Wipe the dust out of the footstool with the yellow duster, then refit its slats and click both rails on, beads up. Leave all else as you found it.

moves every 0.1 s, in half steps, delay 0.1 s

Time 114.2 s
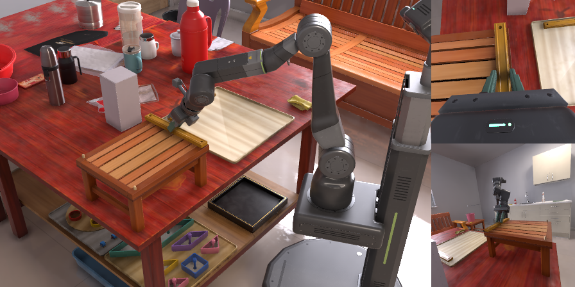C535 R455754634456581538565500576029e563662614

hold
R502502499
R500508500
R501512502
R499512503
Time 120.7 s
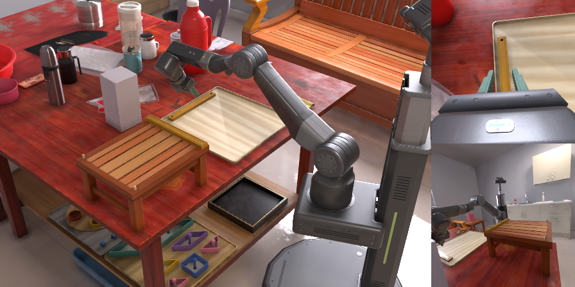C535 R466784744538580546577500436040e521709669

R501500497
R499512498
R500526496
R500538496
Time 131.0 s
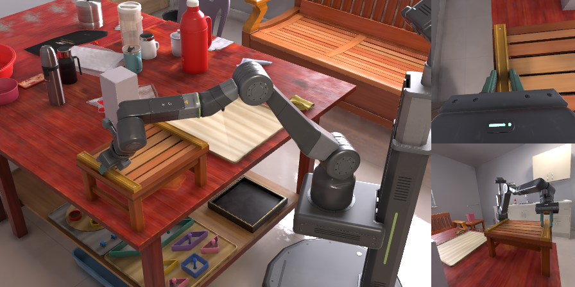C535 R407756578453579539565501576029e518688591

R503500501
R503494501
R503492501
hold
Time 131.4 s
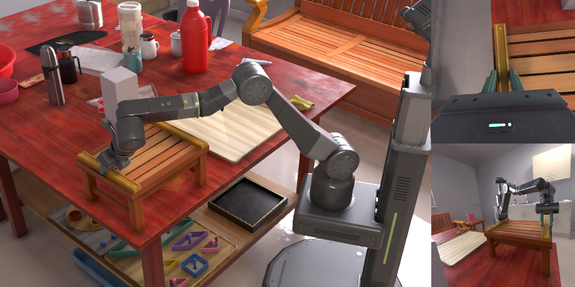C535 R407756578455580539565500576029e518688592

hold
R503496501
hold
hold
hold
R503498501
hold
hold
hold
R503498501500500500511
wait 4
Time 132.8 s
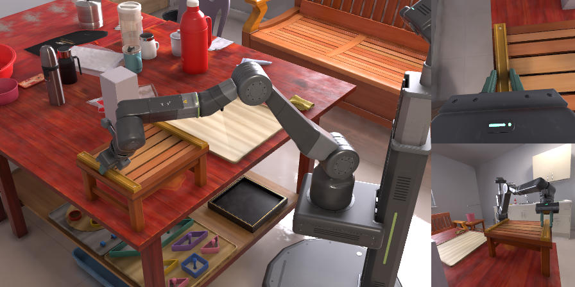C535 R407756578455580539565500576032e518688592

hold
R503494501
R503474501
R505452502
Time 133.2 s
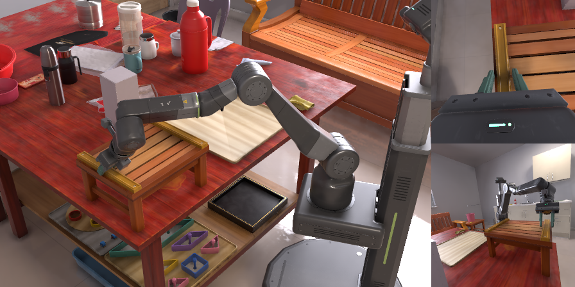C535 R407755578455580539565500576040e519688592

R515432504
R529424506500500500520
R553428509
R571436511
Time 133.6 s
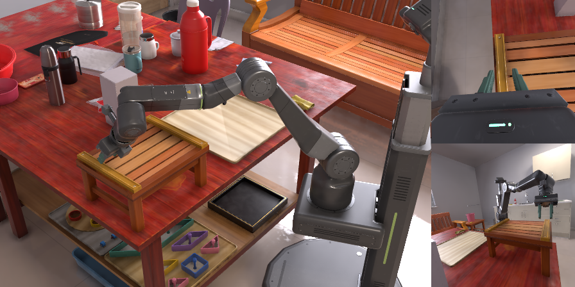C535 R411741579455580539565500576040e526681593

R577442513
R569452512
R553464509
R536476507
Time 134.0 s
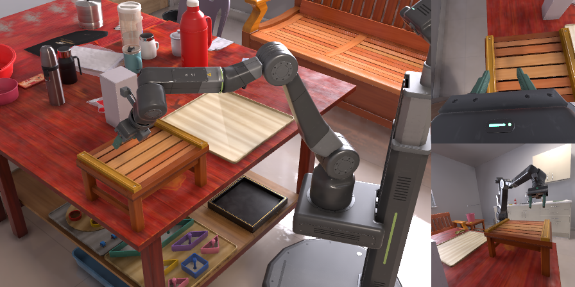C535 R426729581454580539565500576060e539672596

R520488504
hold
hold
hold
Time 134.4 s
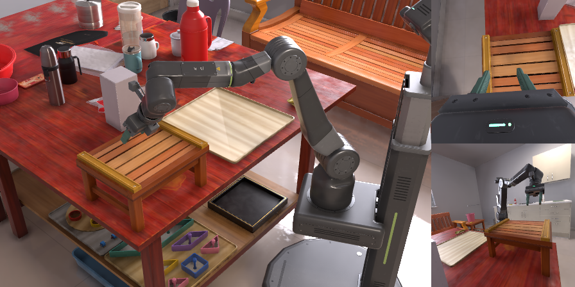C535 R429727582455580539565500576060e541671597

hold
hold
hold
hold
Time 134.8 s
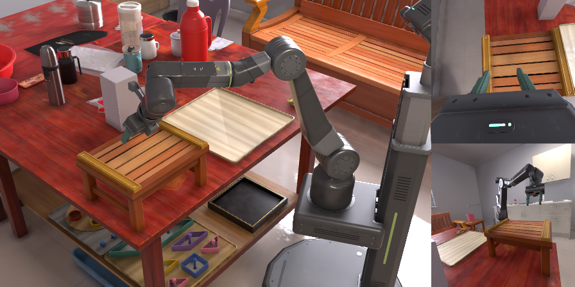C535 R429727582455580539565500576060e541671597

hold
hold
hold
hold
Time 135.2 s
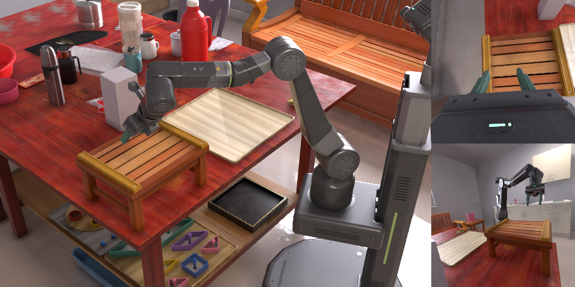C535 R429727582455580539565500576060e541671597

done
